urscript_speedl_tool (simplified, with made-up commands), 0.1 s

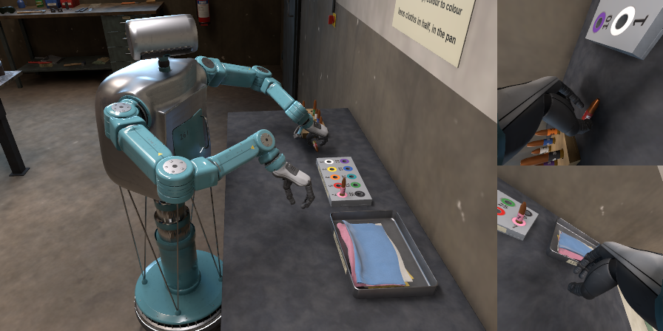R 133 724 959, 7 100 -3, 92 -7 -39, 20, tips 15 29 124, 21 64 125, 4 64 125. L 273 822 1501, -2 91 42, -100 -1 -3, 16, tips 15 -25 124, 15 -69 125, 6 -43 74. Base. Camera 846, -1 52 85, 100 3 0

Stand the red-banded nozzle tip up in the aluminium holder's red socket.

right: speedl(in_tool([0.000, 0.000, 0.000, 0.00, 0.00, 0.00]), a=5)
right: rq_move(201)
right: set_thumb([0.000, 0.000, 0.000])
right: set_index([0.000, 0.000, 0.000])
right: set_middle([0.000, 0.000, 0.000])
left: speedl(in_tool([0.008, 0.002, 0.028, 0.00, 0.00, 0.00]), a=5)
left: rq_move(211)
left: set_thumb([0.000, 0.000, 0.000])
left: set_index([0.000, 0.000, 0.000])
left: set_middle([0.000, 0.000, 0.000])
set_base([0.000, 0.000, 0.00])
